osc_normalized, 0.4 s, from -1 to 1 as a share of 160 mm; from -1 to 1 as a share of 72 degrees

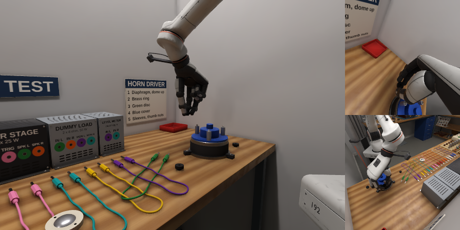R 393 -526 945, -1 1 -100, -56 -83 -1, 18, tips 21 47 176, 34 86 178, 9 86 178, -14 61 79, -32 59 72. Base. Camera 422 260 1038, 4 -99 -14, -100 -4 0

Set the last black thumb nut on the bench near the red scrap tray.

[0.164, -0.264, -0.445, 0.000, 0.000, 0.000, 0.96, 0.000, 0.013, -0.004, 0.000, 0.000, 0.000, 0.000, -0.009, -0.005, 0.000, 0.000, 0.000, 0.000, 0.000, 0.000, 0.000, 0.000, 0.000]
